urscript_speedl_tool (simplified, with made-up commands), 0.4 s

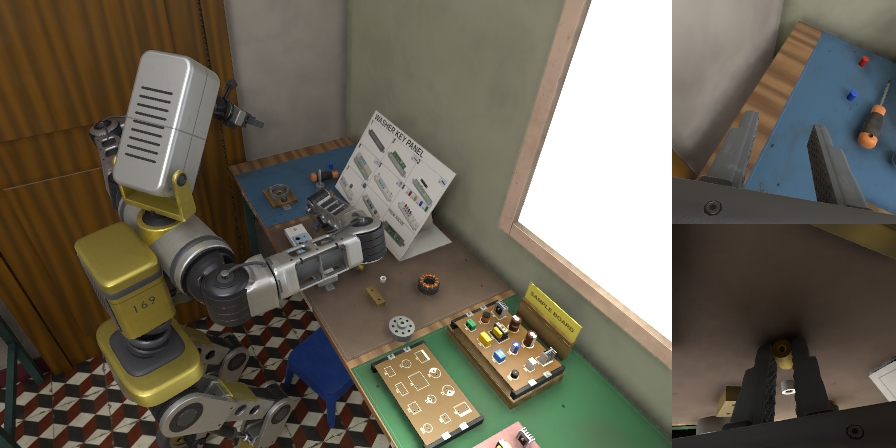R 62 916 921, 48 84 -26, 47 0 88, 14. L -269 732 1413, 60 59 55, 67 1 -74, 40. Base. Camera 932, 0 64 77, 100 0 0

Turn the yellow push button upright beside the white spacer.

right: speedl(in_tool([-0.001, 0.000, -0.001, 0.00, 0.00, 0.00]), a=5)
right: rq_move(195)
left: speedl(in_tool([0.000, 0.000, 0.000, 0.00, 0.00, 0.00]), a=5)
left: rq_move(163)
set_base([0.000, 0.000, 0.000])
